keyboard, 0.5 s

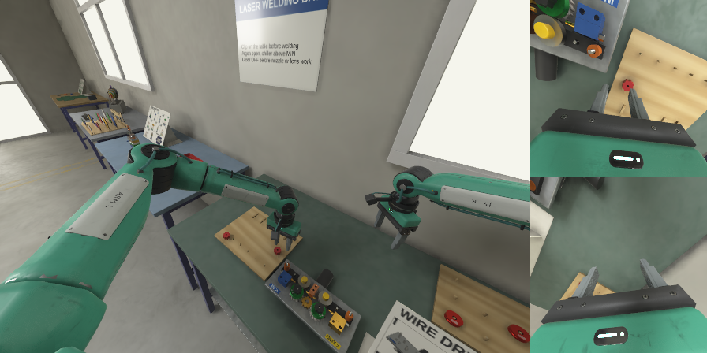R 393 498 416, 1 100 0, -11 0 99, 78. L 63 597 453, 1 100 -2, -85 2 53, 38. Base. Camera 689, 0 55 84, 100 0 0

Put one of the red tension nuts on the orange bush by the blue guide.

L> a14 f26 w19 q3
